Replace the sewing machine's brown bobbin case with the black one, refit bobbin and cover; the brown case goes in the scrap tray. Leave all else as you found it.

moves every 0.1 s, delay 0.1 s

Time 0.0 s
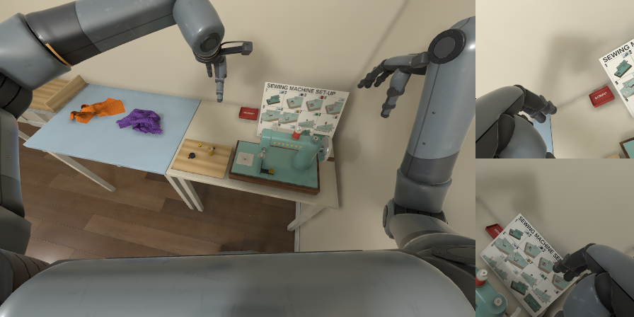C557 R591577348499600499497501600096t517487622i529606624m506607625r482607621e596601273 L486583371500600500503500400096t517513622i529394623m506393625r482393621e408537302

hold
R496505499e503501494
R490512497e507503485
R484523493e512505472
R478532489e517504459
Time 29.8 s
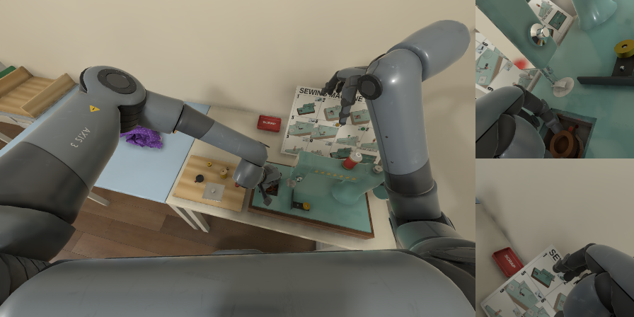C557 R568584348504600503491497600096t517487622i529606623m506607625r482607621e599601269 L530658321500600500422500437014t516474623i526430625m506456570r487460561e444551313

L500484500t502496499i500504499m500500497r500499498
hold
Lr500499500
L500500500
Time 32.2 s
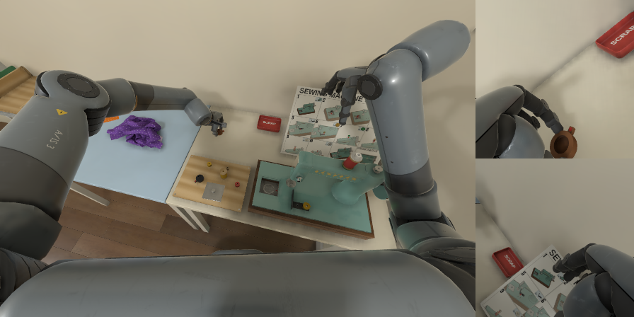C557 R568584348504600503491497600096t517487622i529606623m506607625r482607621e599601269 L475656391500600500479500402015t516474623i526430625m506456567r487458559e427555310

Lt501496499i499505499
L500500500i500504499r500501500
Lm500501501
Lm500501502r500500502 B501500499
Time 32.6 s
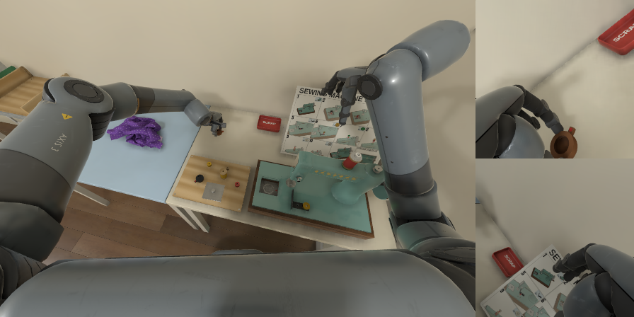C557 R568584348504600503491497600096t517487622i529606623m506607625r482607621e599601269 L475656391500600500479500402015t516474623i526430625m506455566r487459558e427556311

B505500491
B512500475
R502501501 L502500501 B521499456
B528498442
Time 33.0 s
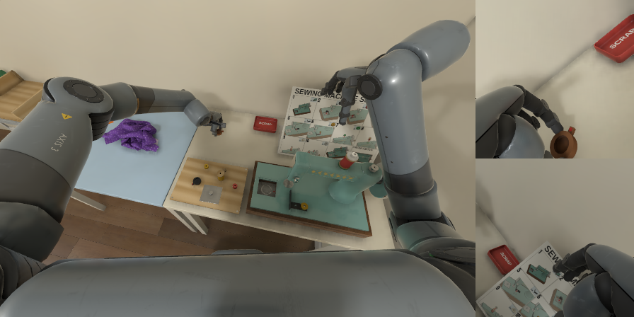C557 R568584349505600503491497600096t517487622i529606623m506607625r482607621e600601270 L475656392501600500479500402015t516474623i526430625m506456567r487458560e428556312

R504502503 L504502503 B532498435
B533498435
B532498438
B528498445
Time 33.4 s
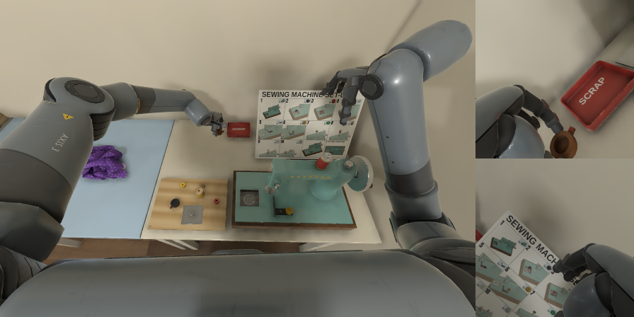C557 R568585348504600503491498600096t517487622i529606623m506607625r482607621e599601268 L475656391500600499479499402015t516474623i526430625m506456567r487458560e428556310

B521499458
B513499476
R498499498 L498498498
L496498497
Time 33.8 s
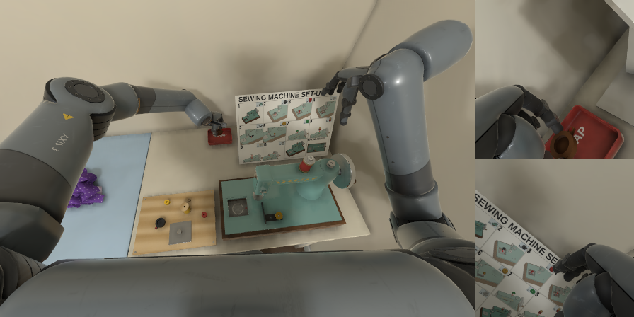C557 R568585348504600503491498600096t517487622i529606623m506607625r482607621e598601268 L475656391500600499479499402015t516474623i526430625m506456567r487458560e427556310

hold
hold
Lt502496500
hold
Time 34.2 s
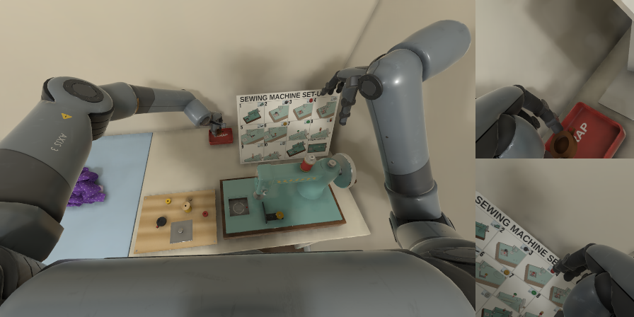C557 R568584348504600503491497600096t517487622i529606623m506607625r482607621e599601269 L475656391500600500479500402015t516474623i526430625m506456567r487458560e427556311

hold
hold
hold
L500500500
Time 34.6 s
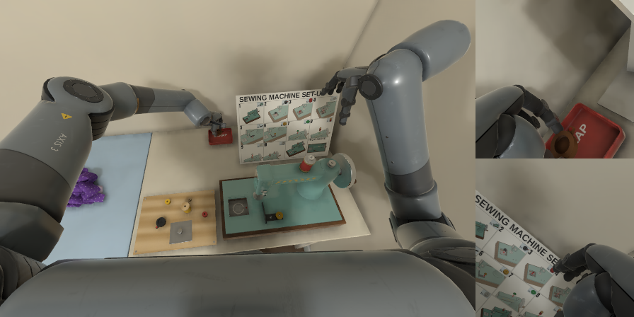C557 R568584348504600503491497600096t517487622i529606623m506607625r482607621e599601269 L475656391500600500479500402015t517475624i526430625m506456567r487458560e427556311

L502504501
L506514503
L508522505500501500500
L506521503
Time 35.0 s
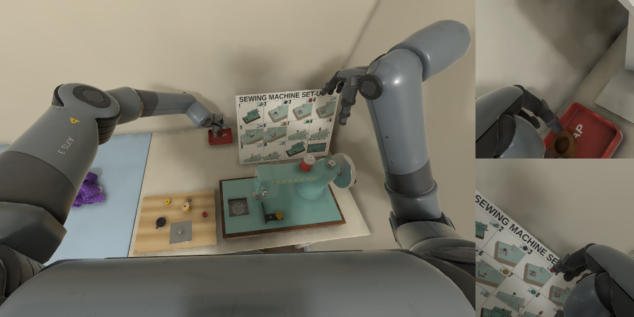C557 R568584348504600503491497600096t517487622i529606623m506607625r482607621e599601269 L477661392500600499478499402015t517475624i526430625m506456567r487458560e430562310

L502516501501500500500t500494499i499505499
L500513500t500495499
L499512500i500504499
L500509500t501496499
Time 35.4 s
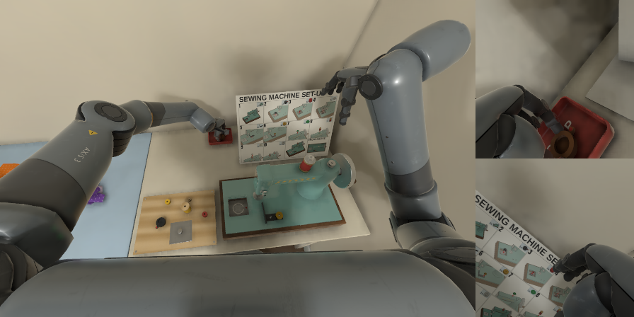C557 R568584348504600503491497600096t517487622i529606623m506607625r482607621e599601269 L477668393500600500478500402015t516474624i526430625m506456567r487458560e433568309

L500507499t501497500i500502500
L500507499t500499500i500500501
L500508499t500501500i500499500
Li500498500
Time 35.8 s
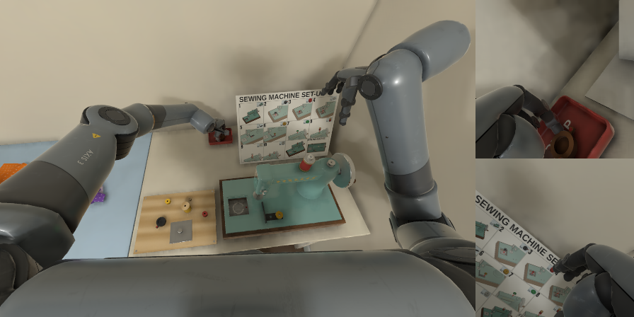C557 R568584349504600503491497600096t517487622i529606623m506607625r482607621e599601269 L477668394501600501478501402016t516476623i526430625m506456567r487458560e433569309

Lt500502500i500496500
Lt500503500i500496500
Lt501505500i501494500
Li501493501
Lt501506501i501493501
L499505498t501506501i501493501
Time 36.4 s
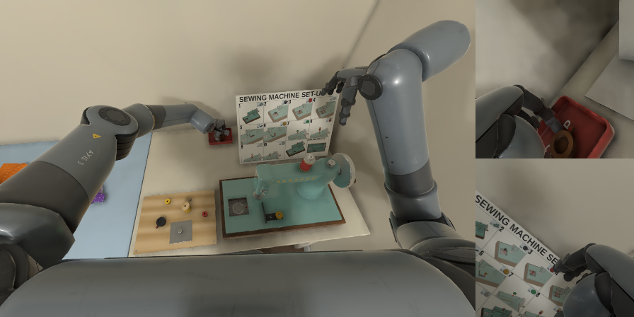C557 R568584349504600503491497600096t517487622i529606623m506607625r482607621e599601269 L477668394501600501478501402018t516477623i526428624m506456567r487458560e433569309

L499496498i501493501
L499484499t500506501i500493501
L499467499i500499500m500500501r500500501
L498457495t500501500i500504500m500500504r500501504
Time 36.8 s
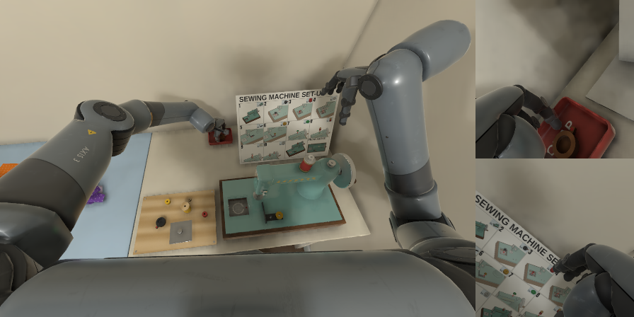C557 R568584348504600503491497600096t517487622i529606623m506607625r482607621e599601268 L477663392500600500478500402028t516483624i527420625m506456567r487458560e430561310

L494461486t500499500m500500506r500501505
L490473478i500503500m500500505r500501504
L486488472m500500503r500501503
L486501470i500501500m500500502e488478496
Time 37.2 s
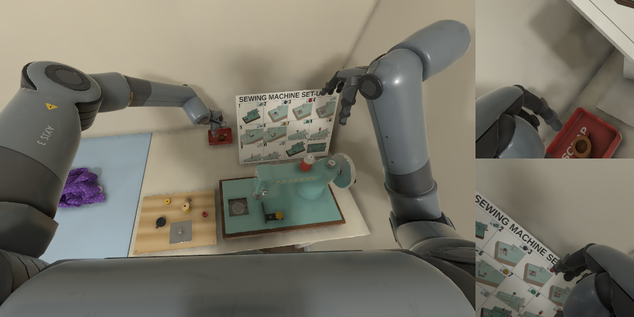C557 R568584348504600503491497600096t517487622i529606623m506607625r482607621e599601269 L474649386500600501478501402026t516483624i526424625m506456573r487459565e423544310

L490509477e494491498
L495511487e500499500
L498509495e500504500
Le500503500
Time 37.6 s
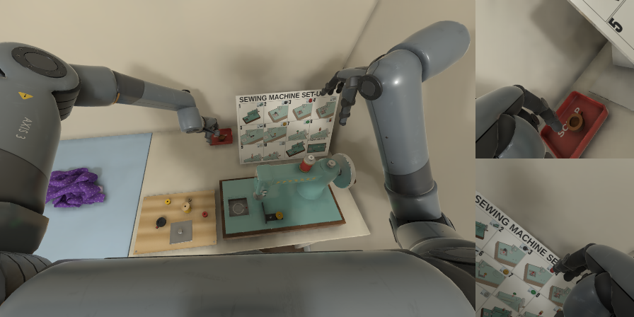C557 R568585348504600503491497600096t517487622i529606623m506607625r482607621e599601269 L470653378500600500478500402025t516483624i526425625m506456575r487460566e422543310

hold
hold
L500499499 B499500502
B495500511
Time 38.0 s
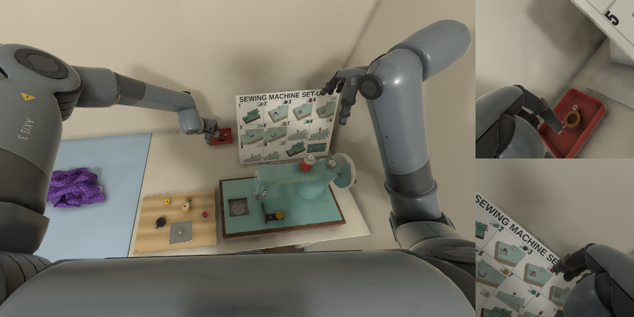C557 R568584348504600503491497600096t517487622i529606623m506607625r482607621e599601269 L470653378500600500478500402025t516483624i526425625m506456575r487460566e422543309

B487500527
R498499499 L498500499 B478499543
L496498497 B472499552
R496497496 B469499556
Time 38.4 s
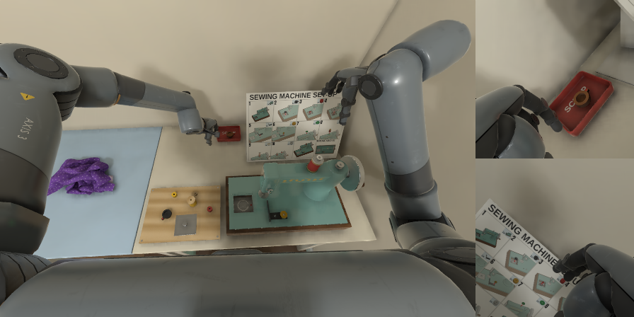C557 R568585348504600503491498600096t517487622i529606623m506607625r482607621e597601268 L470654377500600500478500402025t516483624i526425625m506456575r487460566e419542305

L500498498 B468499558
B469499557
B473499550
B481500537
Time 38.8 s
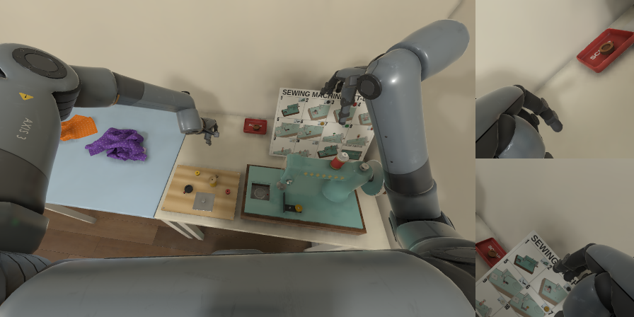C557 R568584349504600503491497600096t517487622i529606623m506607625r482607621e598601270 L470653378500600500478500402025t516483624i526425625m506456575r487460566e420543307

L501501501 B489500521
R502501502
R504502502 L504502503
L503501502
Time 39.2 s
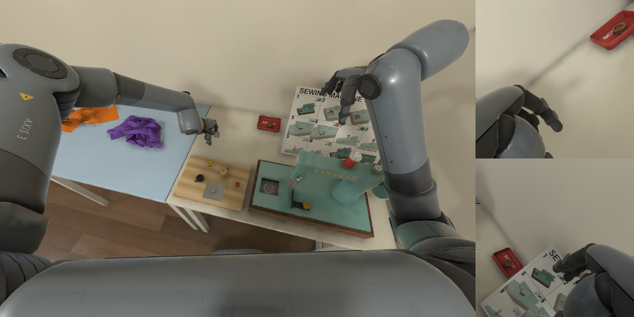C557 R568584349505600503491497600096t517487622i529606623m506607625r482607621e599601269 L470653378500600500478500402025t516483624i526425625m506456575r487460566e422543310

hold
hold
hold
R500500500
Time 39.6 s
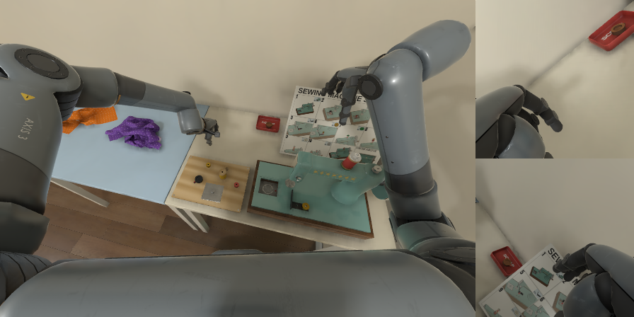C557 R568584348504600503491497600096t517487622i529606623m506607625r482607621e599601269 L470653378500600500478500402025t516483624i526425625m506456575r487460566e422543310

hold
hold
hold
L498496495500495500500
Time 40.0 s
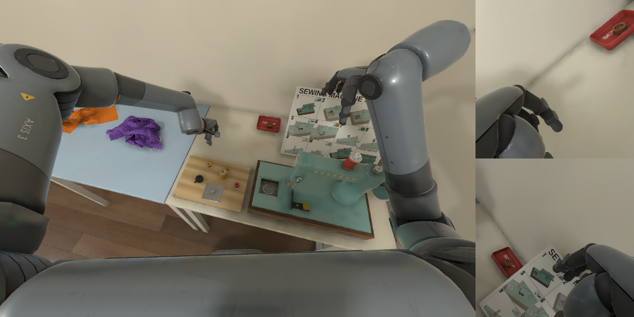C557 R568584348504600503491497600096t517487622i529606623m506607625r482607621e598601269 L470653378500600500478500402025t516483624i526425625m506456575r487460566e421543309

L498493490500488500500
L497490487500480500500
L496488484500475500500
L496488483500472501500
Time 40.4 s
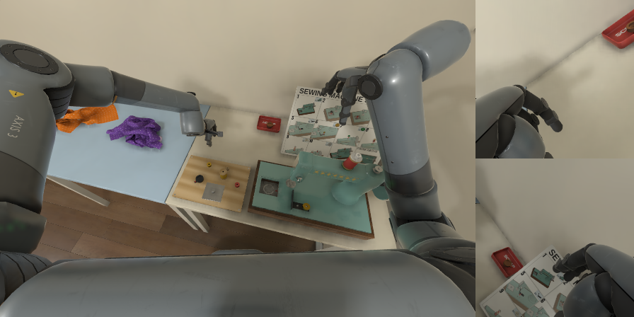C557 R568584348504600503491497600096t517487622i529606623m506607625r482607621e599601269 L469650373500600500500500400025t516483624i526425625m506456575r487460566e419540308

L496490482500469501500
L496491482500469501500
L496493482500469501500e510497503
L497494483500469500500
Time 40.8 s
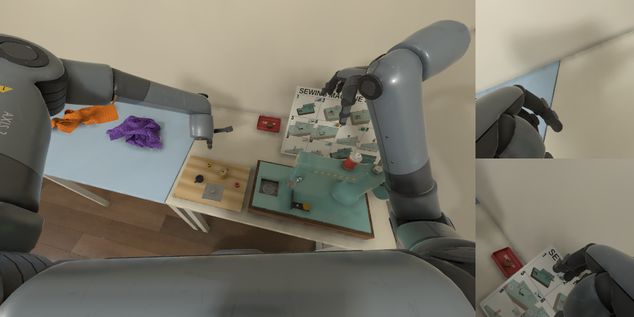C557 R568584348504600503491497600096t517487622i529606623m506607625r482607621e599601269 L467646366500600501544500410025t516483624i526425625m506456575r487460566e422538309

L496495483499469500500
L496496483499469501500
L496497483499469501500
L496498484499469501500
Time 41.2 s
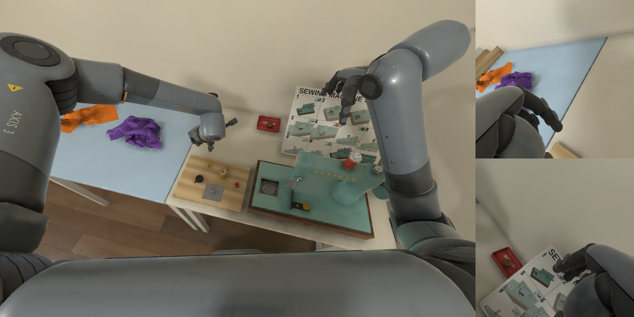C557 R568584348504600503491497600096t517487622i529606623m506607625r482607621e599601269 L466644358500600501580500439025t516483624i526425625m506456575r487460566e425541310

L496498484499469500500
L496498484500469500500
L496499484500469500500
L496500484500470500500
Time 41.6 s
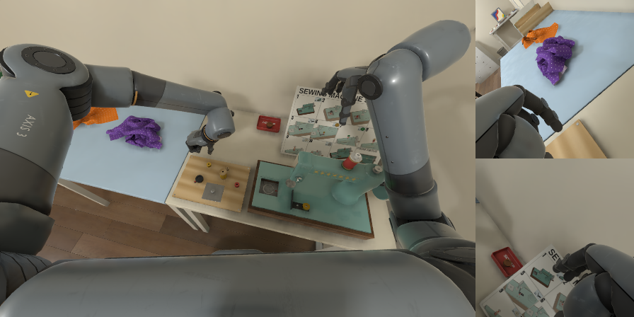C557 R568584348504600503491497600096t517487622i529606623m506607625r482607621e599601269 L464643351500600501598500482025t516483624i526425625m506456575r487460566e427545311

L496501484499470501500
L496501485499469501500
L496503484500469500500
L496505485500470500500
